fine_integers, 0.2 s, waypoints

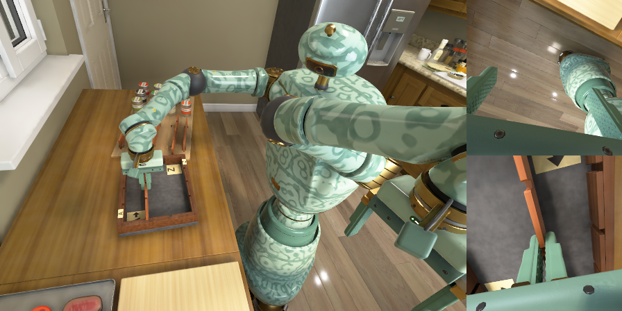R 613 -72 52, 0 0 -100, 99 -13 0, 5. L 348 452 338, 0 0 -100, 0 -100 0, 110. Base. Camera 651 509 649, -39 -68 -63, -91 40 13
61328,-7228,5246,23642,20667,-3,549,34835,45177,33827,-31398,16,27,11000,0,0,0

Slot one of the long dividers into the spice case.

61386,-7222,4679,23622,20672,15,0,34831,45175,33828,-31398,16,27,11000,5,13,0
